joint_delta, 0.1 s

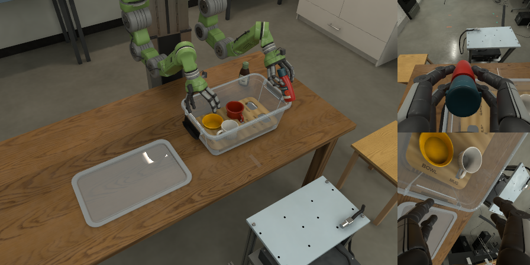R joints -13 3 74 59 64 -147 36, 583 -60 994, 37 16 -92, 70 60 39, 112, tips 19 -64 147, 18 64 147, -18 64 147, -18 -64 147. L joints 14 -15 82 72 36 -108 117, 612 323 1042, 74 15 -66, 13 -99 -8, 27, tips 19 21 146, 18 -23 146, -18 -23 146, -18 22 146. Torso joints 617. Base. Camera 1545 -477 1939, -64 26 -72, 38 92 0

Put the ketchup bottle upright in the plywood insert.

R499501499500499500500501t500500500i500501500m500500500 L501500500500500501499485t499484494i500523491m500524491r500478491 B505444516
